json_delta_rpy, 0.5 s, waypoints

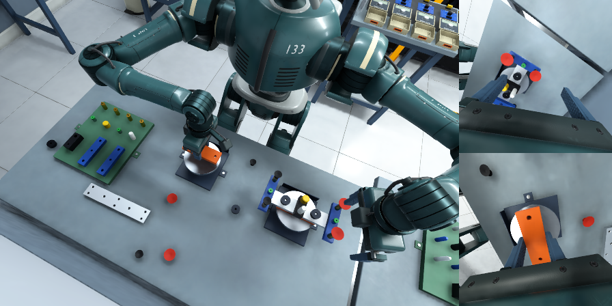R 340 -83 108, 1 -2 -100, 100 0 1, 39. L 407 346 216, -1 1 -100, 94 33 -1, 110. Base. Camera 629 108 757, -44 -15 -89, -43 90 6

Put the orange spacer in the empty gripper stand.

{"right": {"position": {"x": 0.0, "y": 0.0, "z": -13.9}, "rotation": {"roll": -0.1, "pitch": 0.1, "yaw": 0.0}, "grip": 0.25}, "left": {"position": {"x": 0.2, "y": 0.1, "z": -0.2}}, "base": {"forward": -0.3, "left": 0.0, "turn_left": 0.0}}
